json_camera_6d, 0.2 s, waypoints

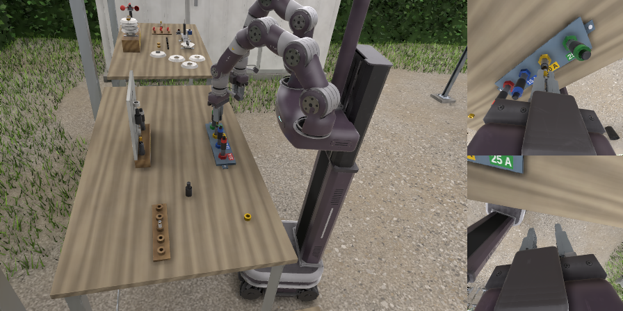R 19 -300 1588, -7 81 59, -56 -52 65, 39. L -72 -169 1412, -8 80 59, 57 -45 69, 9. Base. Camera 815, 8 -80 -59
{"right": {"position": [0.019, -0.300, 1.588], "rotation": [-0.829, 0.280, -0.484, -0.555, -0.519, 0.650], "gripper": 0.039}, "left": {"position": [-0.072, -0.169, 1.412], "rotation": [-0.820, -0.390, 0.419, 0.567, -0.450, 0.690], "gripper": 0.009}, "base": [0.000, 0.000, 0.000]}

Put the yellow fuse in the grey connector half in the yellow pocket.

{"right": {"position": [0.019, -0.299, 1.587], "rotation": [-0.827, 0.284, -0.485, -0.557, -0.531, 0.639], "gripper": 0.039}, "left": {"position": [-0.075, -0.154, 1.422], "rotation": [-0.812, -0.396, 0.430, 0.578, -0.441, 0.686], "gripper": 0.000}, "base": [0.000, 0.000, 0.000]}
